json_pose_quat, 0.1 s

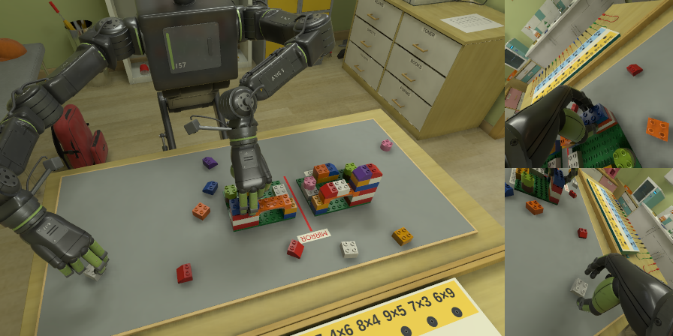R 636 -343 63, -2 -1 -100, 65 76 -2, 48, tips 15 15 124, 23 79 126, 6 78 126, -10 40 66, -21 39 59. L 613 4 96, 1 -1 -100, -100 3 -2, 25, tips 15 -28 124, 23 -68 125, 7 -69 125, -10 -43 56, -22 -42 51. Base. Camera 1051 -123 673, -66 22 -71, 31 95 1
{"right": {"position": [0.636, -0.343, 0.063], "rotation": [0.006, -0.346, -0.938, 0.007], "gripper": 0.048, "thumb": [0.015, 0.015, 0.124], "index": [0.023, 0.079, 0.126], "middle": [0.006, 0.078, 0.126], "ring": [-0.010, 0.040, 0.066], "little": [-0.021, 0.039, 0.059]}, "left": {"position": [0.613, 0.004, 0.096], "rotation": [0.002, -0.698, 0.716, -0.009], "gripper": 0.025, "thumb": [0.015, -0.028, 0.124], "index": [0.023, -0.068, 0.125], "middle": [0.007, -0.069, 0.125], "ring": [-0.010, -0.043, 0.056], "little": [-0.022, -0.042, 0.051]}, "base": [0.000, 0.000, 0.000]}

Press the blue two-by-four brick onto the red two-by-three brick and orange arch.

{"right": {"position": [0.636, -0.343, 0.064], "rotation": [0.006, -0.346, -0.938, 0.008], "thumb": [0.015, 0.015, 0.125], "ring": [-0.010, 0.040, 0.065], "little": [-0.022, 0.039, 0.060]}, "left": {"position": [0.614, 0.006, 0.094], "rotation": [0.001, -0.699, 0.715, -0.007], "gripper": 0.010, "thumb": [0.020, -0.065, 0.107], "index": [0.022, -0.047, 0.118], "middle": [0.006, -0.049, 0.116]}}
